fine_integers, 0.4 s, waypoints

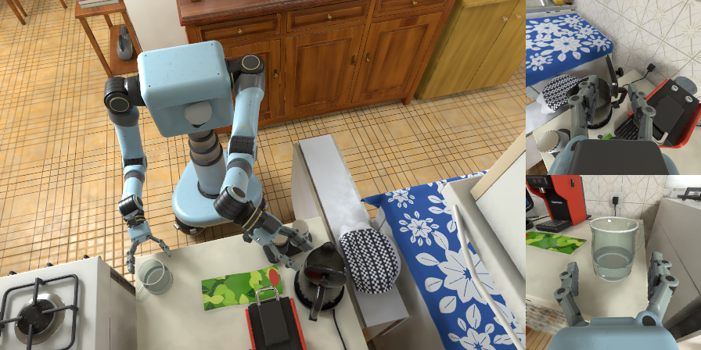R 623 -227 816, 96 23 -13, 24 -97 7, 104. L 803 221 1074, 63 65 -41, 74 -66 10, 50. Camera 1100 77 1948, -54 10 -84, 22 97 -3
62339,-22655,81649,-22522,-3505,-20010,10399,80309,22053,107362,-21318,-10427,-14371,4973

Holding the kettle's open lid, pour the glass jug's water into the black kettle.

66597,-21747,80819,-22411,-2649,-19643,10400,82984,24295,105286,-20511,-11130,-14734,4972
